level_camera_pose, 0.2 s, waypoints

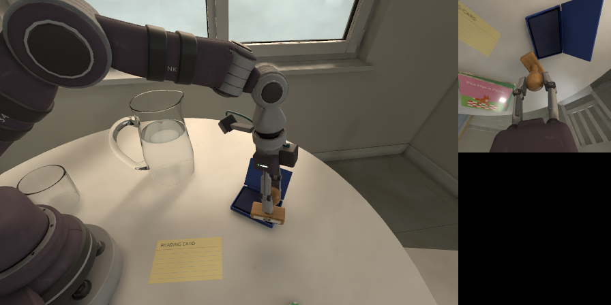R 73 282 215, 15 98 -9, 49 0 87, 29. Camera 395, 0 65 76, 100 0 0
R518571304515598491549500587029

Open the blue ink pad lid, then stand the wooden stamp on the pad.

R516573315513598489563500578019
